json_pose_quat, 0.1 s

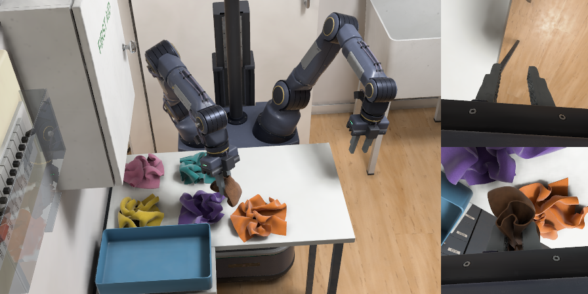R 567 -57 993, 29 12 -95, -67 73 -11, 15. L 434 362 1000, 0 -17 -99, -17 97 -17, 34. Base. Camera 1709 -53 2169, -75 -1 -66, 3 100 -5
{"right": {"position": [0.567, -0.057, 0.993], "rotation": [0.157, -0.367, 0.917, 0.003], "gripper": 0.015}, "left": {"position": [0.434, 0.362, 1.000], "rotation": [0.007, 0.086, -0.993, 0.086], "gripper": 0.034}, "base": [0.000, 0.000, 0.000]}

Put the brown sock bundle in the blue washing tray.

{"right": {"position": [0.601, -0.089, 0.992], "rotation": [0.172, -0.306, 0.936, -0.014], "gripper": 0.013}, "left": {"position": [0.435, 0.362, 1.000]}}
